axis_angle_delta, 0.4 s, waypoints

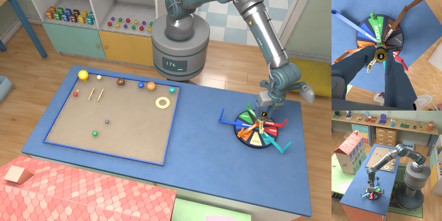R 508 476 135, -4 9 -99, -34 94 10, 29. Base. Camera 1154 190 1009, -54 -14 -83, -22 97 -1

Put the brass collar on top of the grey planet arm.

position: -0.1 0.0 -0.4; rotation: -0.12 -0.98 -0.17 0.1; gripper: 2.1
base: 0.0 0.0 0.0
